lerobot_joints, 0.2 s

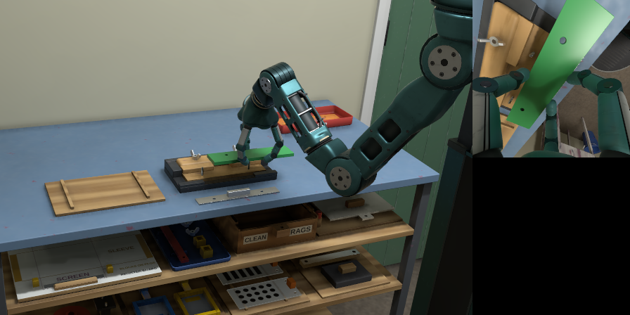R joints 63 24 109 -18 -93 -160, 252 -426 91, 0 -5 -100, 0 100 -5, 58, tips 0 -44 153, 29 17 151, -29 17 151. Torso joints 648. Base. Camera 921 877 772, -39 -82 -43, -91 40 7
{"j1.pos": 62.9, "j2.pos": 23.8, "j3.pos": 109.1, "j4.pos": -18.2, "j5.pos": -93.0, "j6.pos": -160.4, "grip.pos": 39, "thumb_x.pos": 0.0, "thumb_y.pos": -44.3, "thumb_z.pos": 152.7, "index_x.pos": 29.2, "index_y.pos": 16.9, "index_z.pos": 151.0, "middle_x.pos": -29.3, "middle_y.pos": 16.9, "middle_z.pos": 150.5, "t1.pos": 647.8, "forward.pos": 0.0, "left.pos": 0.0, "turn_left.pos": 0.0}

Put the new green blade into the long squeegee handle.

{"j1.pos": 62.7, "j2.pos": 23.9, "j3.pos": 109.0, "j4.pos": -18.4, "j5.pos": -93.0, "j6.pos": -160.4, "grip.pos": 29, "thumb_x.pos": 0.0, "thumb_y.pos": -26.6, "thumb_z.pos": 149.1, "index_x.pos": 19.2, "index_y.pos": 10.9, "index_z.pos": 147.9, "middle_x.pos": -19.1, "middle_y.pos": 10.7, "middle_z.pos": 147.3, "t1.pos": 647.9, "forward.pos": -1.0, "left.pos": 0.0, "turn_left.pos": -0.1}
